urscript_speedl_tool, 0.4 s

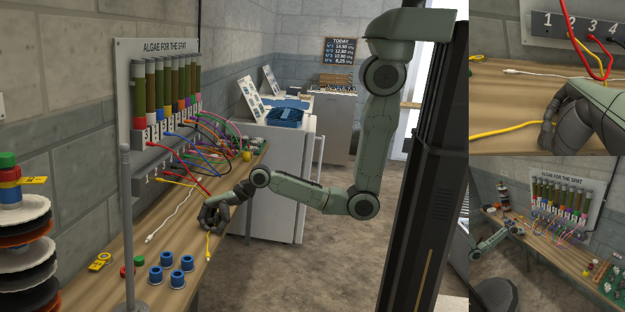R -50 652 1130, -21 89 -40, -84 4 55, 0, tips 23 44 129, 26 62 131, 8 54 76, -14 52 68. Camera 1400, 2 31 95, 100 -5 0

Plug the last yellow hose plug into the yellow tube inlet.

speedl(in_tool([-0.013, 0.024, -0.008, -0.26, 0.01, 0.58]), a=5)
rq_move(255)
set_thumb([0.000, 0.000, 0.000])
set_index([0.000, 0.000, 0.000])
set_middle([0.000, 0.000, 0.000])
set_ring([0.000, 0.000, 0.000])
